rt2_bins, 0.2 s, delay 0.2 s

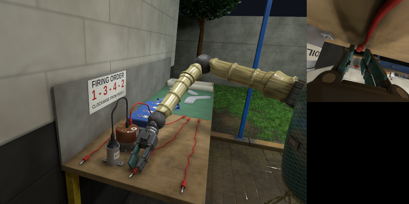R 749 -1 36, 22 83 -52, -97 26 0, 28. Camera 597 643 520, 14 -94 -31, -99 -16 5

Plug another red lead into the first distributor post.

0 128 128 127 128 128 128 192
